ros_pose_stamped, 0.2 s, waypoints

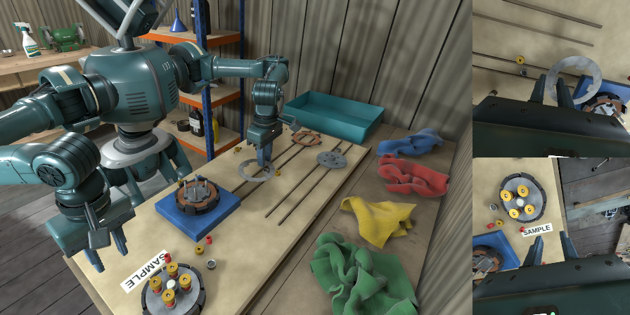R 463 -354 164, -1 -1 -100, 0 -100 1, 34. L 471 115 128, 1 3 -100, 0 -100 -3, 22. Base. Camera 822 -421 567, -54 63 -56, 76 65 -1
right_pose: {position: {x: 0.4625, y: -0.3544, z: 0.1638}, orientation: {x: 1.000, y: 0.000, z: -0.005, w: 0.005}}
right_gripper: {position: 0.0336}
left_pose: {position: {x: 0.4707, y: 0.1146, z: 0.1279}, orientation: {x: -1.000, y: 0.000, z: -0.007, w: 0.013}}
left_gripper: {position: 0.0222}
base: {forward: 0.0000, left: 0.0000, turn_left: 0.000}

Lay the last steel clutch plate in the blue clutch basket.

right_pose: {position: {x: 0.4628, y: -0.3546, z: 0.1639}, orientation: {x: 1.000, y: 0.000, z: -0.005, w: 0.004}}
left_pose: {position: {x: 0.4370, y: 0.0636, z: 0.1399}, orientation: {x: -1.000, y: 0.000, z: -0.007, w: 0.013}}
left_gripper: {position: 0.0000}
